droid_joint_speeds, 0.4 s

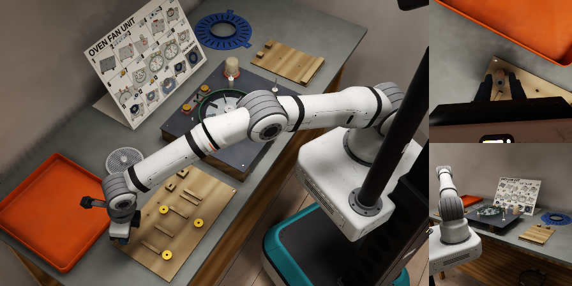R joints -80 67 48 -3 60 25, 204 741 46, 6 8 -100, 83 -56 0, 31. Torso joints 493. Base. Camera -401 826 1170, 52 -32 -79, -52 -85 0

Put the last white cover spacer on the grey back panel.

[0.00, 0.01, -0.01, 0.00, 0.01, 0.00, 0.99, 0.000, 0.000, 0.000, 0.000]
